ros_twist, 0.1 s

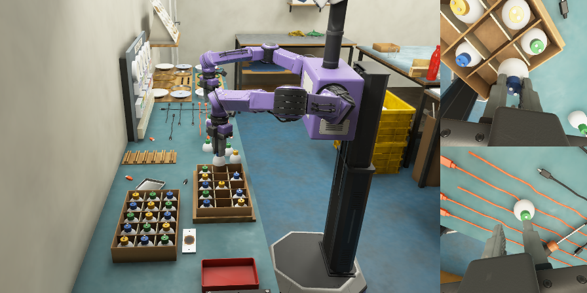R 552 -331 142, 0 0 -100, 71 -71 0, 27. L 477 201 124, 1 0 -100, 74 -67 1, 21. Base. Camera 422 1488 778, 4 -90 -44, -100 -4 1

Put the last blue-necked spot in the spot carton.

right_twist: {linear: {x: 0.000, y: 0.000, z: 0.000}, angular: {x: 0.00, y: 0.00, z: 0.00}}
right_gripper: {position: 0.027}
left_twist: {linear: {x: 0.000, y: 0.000, z: 0.000}, angular: {x: 0.00, y: 0.00, z: 0.00}}
left_gripper: {position: 0.017}
cmd_vel: {linear: {x: 0.000, y: 0.000}, angular: {z: 0.00}}
